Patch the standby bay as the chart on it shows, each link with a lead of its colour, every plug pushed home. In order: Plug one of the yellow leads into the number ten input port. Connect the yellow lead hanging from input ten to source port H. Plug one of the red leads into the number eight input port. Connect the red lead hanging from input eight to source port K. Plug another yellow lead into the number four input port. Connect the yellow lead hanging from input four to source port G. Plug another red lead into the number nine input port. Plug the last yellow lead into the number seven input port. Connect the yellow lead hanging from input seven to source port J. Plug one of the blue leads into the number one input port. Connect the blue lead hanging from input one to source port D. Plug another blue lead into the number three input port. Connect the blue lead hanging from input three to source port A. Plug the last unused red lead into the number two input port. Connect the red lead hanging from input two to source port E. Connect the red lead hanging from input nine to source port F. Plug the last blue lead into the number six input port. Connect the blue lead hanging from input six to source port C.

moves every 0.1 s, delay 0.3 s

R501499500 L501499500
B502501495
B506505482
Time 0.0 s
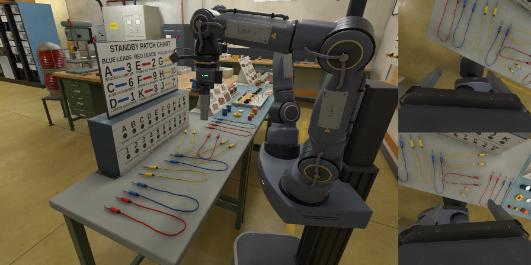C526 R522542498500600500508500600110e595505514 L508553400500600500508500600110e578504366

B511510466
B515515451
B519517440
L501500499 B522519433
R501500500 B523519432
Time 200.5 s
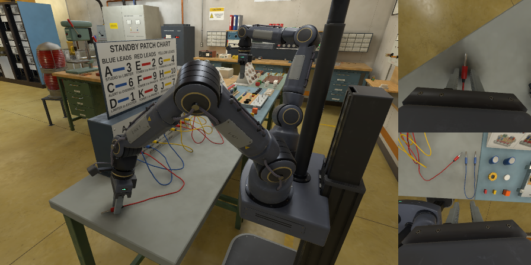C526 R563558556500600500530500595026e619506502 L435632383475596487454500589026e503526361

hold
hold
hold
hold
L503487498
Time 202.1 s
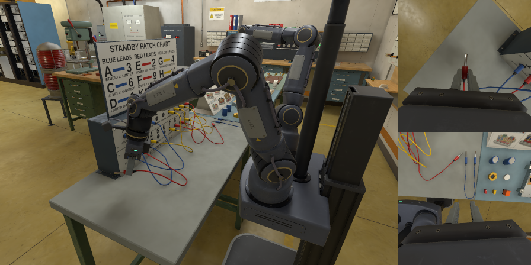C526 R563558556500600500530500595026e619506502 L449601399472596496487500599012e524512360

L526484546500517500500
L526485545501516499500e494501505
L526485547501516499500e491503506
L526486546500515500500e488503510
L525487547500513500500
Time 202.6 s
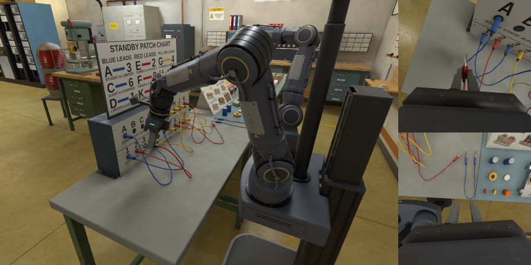C526 R563559556500600500530500595026e619506502 L463592423472596505519501598012e525510363

L523487547501511500500
L521489548501507500500
L519491550
L512495551
L503500550
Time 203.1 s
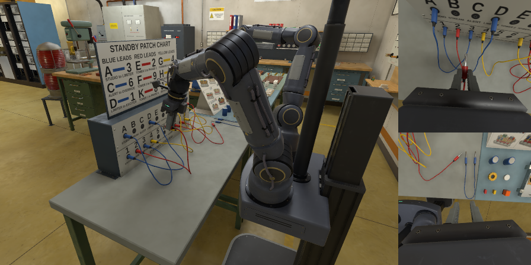C526 R563559556500600500530500595026e619506502 L476585449475596512543500590012e517512372

L487510541e474518538
L473518529
L471519518
L476516511
L484510505
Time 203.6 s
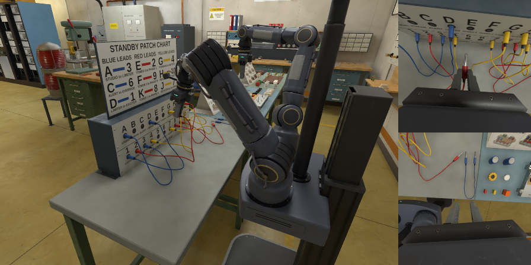C526 R563559557500600500530500595026e619506502 L476586474475596511543500590012e505520393

L491505502
L495502501
hold
hold
L500499499
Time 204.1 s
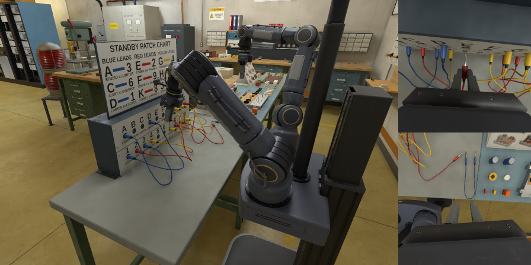C526 R563559556500600500530500595026e620506502 L467592480475596512544500590012e500524397

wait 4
L501499498
hold
hold
hold
L496500500
L492501502
L489501504
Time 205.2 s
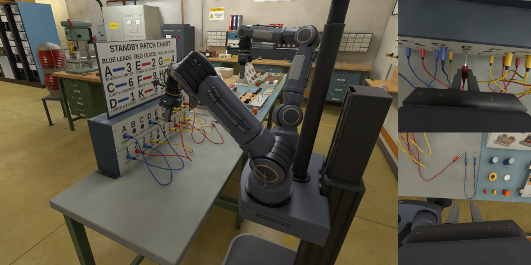C526 R563559556500600500530500595026e619506502 L466593480475596512544500590012e500524397

L487500505
L486499505
L486499505
L486499505
L485499505
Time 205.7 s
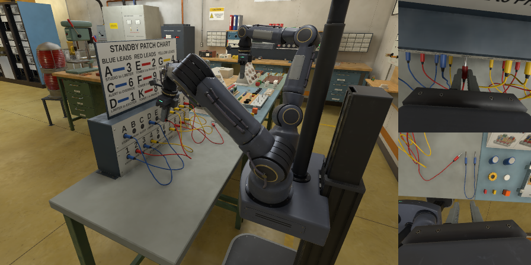C526 R563559556500600500530500595026e619506502 L461593482476596512544500590012e498527401

L488499504
hold
hold
hold
L497499500
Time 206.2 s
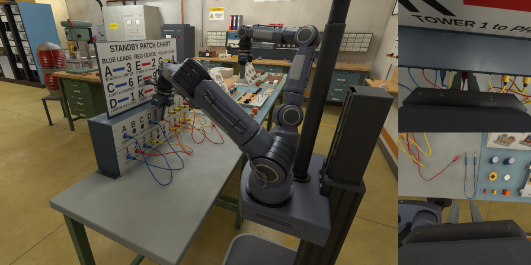C526 R563558556500600500530500595026e619506502 L457593484477597511544500590012e497530404

L501499498
hold
L501499498500500501513
hold
hold
hold
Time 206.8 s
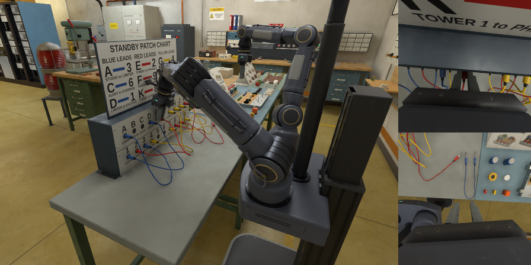C526 R563559557500600500530500595026e619506502 L457593484476596512544500590012e497529403

hold
hold
hold
hold
R494509499500503501500 L507489496e501498495
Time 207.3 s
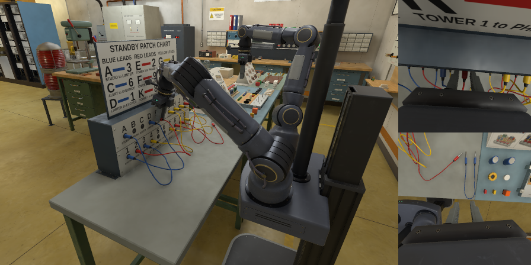C526 R563559556500600500530500595026e619506502 L458593483475596512544500590025e498528403

R487520499501507502500 L512478491
R481529499501512503500 L514472478500500499500
R477534499502515504500 L514473465499501497500
R476534499503516504500 L512477455499502497500
R476533499503517505500 L509482450499502497500
R477532499503517505500 L507484447498502497500
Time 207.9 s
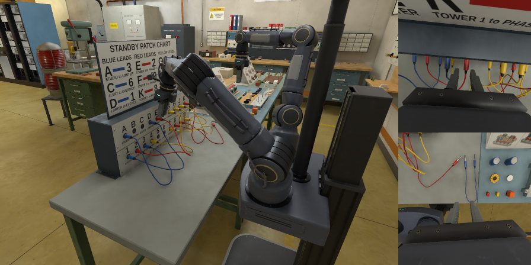C526 R557568557497600501542500591026e615505502 L462584477476596512544500590025e501523394

R479530500503517504500 L506486447498502496500
R480530501503517504500 L506487447498502496500
R480530501504517504500e475499500 L505488447498502496500
R481530500504517504500 L505489447498502496500
R480530500504517503500 L505489446497502496500
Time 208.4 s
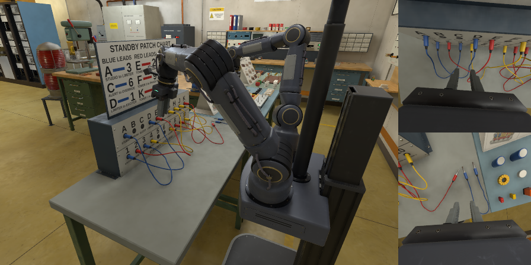C526 R544586557491599508568500573026e605505504 L466575451482598510547500588025e513514373

R480532501504517503500 L505489445497502496500
R480532501505517503500 L504490448498502496500
R480536501505517503500 L505490446498502496500
R480536501504516502500 L505489446497502496500
R487530501503512501500 L504489447497502497500
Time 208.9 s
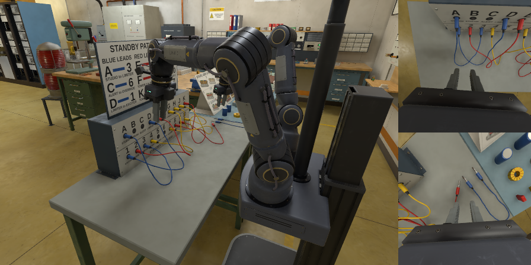C526 R533603558490598518588500548026e588506504 L468569423489599507551499586025e530509361

R493523500503507501500 L504489447497502497500
R498516499502504501500 L505489446498502497500
R500509500 L505490447498502497500
R501504500 L504490449498502497500
R501502500 L504490450497501497500
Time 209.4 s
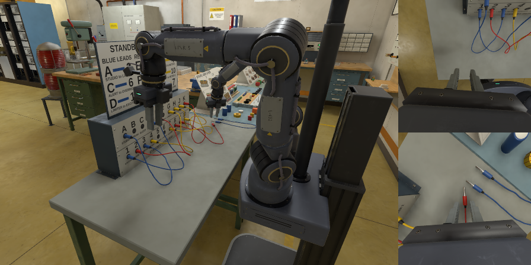C526 R526620558493596526596499527026e571511503 L470564394495600504554500584025e546505360

L504492460498501498500
L503494471
L502497485
L501499495499500500500
L501499500
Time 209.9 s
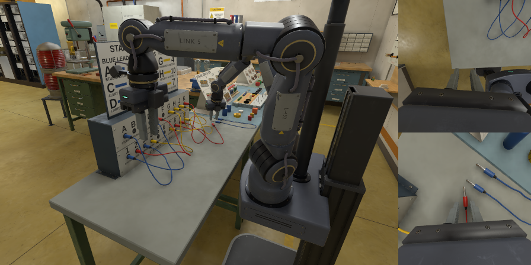C526 R525622559493596527596500527026e570511503 L472559369500600501556499583025e550504361

hold
hold
hold
hold
R502500501 L501500501
